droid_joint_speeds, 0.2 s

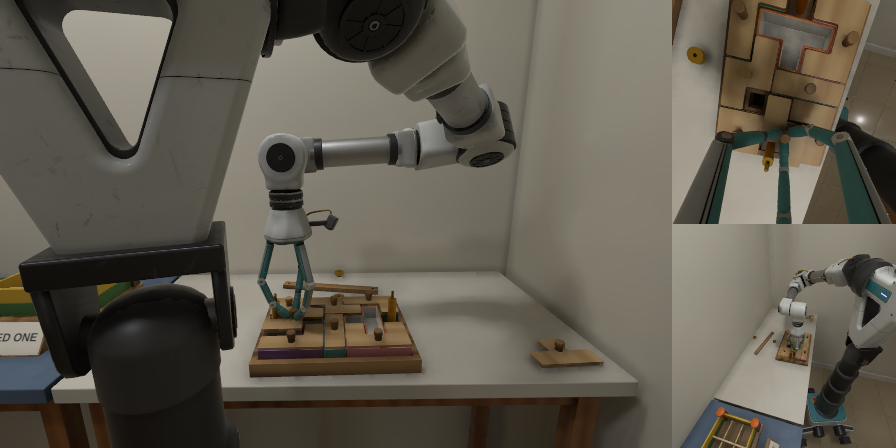R joints 54 58 -80 132 -118 88 107, 270 -170 70, -2 -1 -100, -83 55 1, 8, tips 0 -10 199, 11 6 199, -8 5 199. Torso joints 499. Base. Camera -301 -80 382, 93 -29 -24, -30 -95 -1

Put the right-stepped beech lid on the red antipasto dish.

[-0.04, -0.01, -0.02, -0.03, -0.06, -0.04, -0.01, 0.96, 0.000, 0.000, 0.000, -0.006, -0.002, 0.000, 0.005, 0.005, 0.000, 0.000, 0.000, 0.000, 0.00]
